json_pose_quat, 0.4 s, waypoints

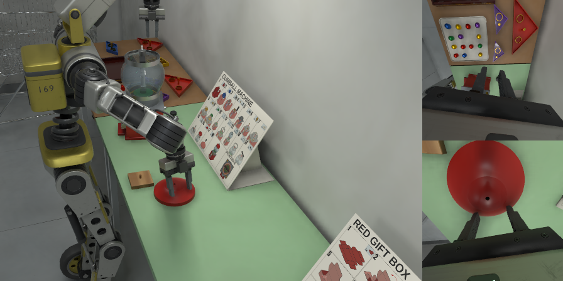R 302 -302 44, 6 -26 -96, 97 23 0, 60. L 420 446 317, 0 0 -100, 97 -26 0, 26. Base. Camera -103 -1436 1024, 34 77 -54, 93 -38 5
{"right": {"position": [0.302, -0.302, 0.044], "rotation": [0.104, 0.617, 0.776, -0.081], "gripper": 0.060}, "left": {"position": [0.420, 0.446, 0.317], "rotation": [0.001, -0.793, -0.610, 0.000], "gripper": 0.026}, "base": [0.000, 0.000, 0.000]}

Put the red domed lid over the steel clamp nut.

{"right": {"position": [0.302, -0.302, 0.094], "rotation": [0.103, 0.617, 0.776, -0.084]}, "left": {"rotation": [-0.002, -0.792, -0.610, 0.000]}}
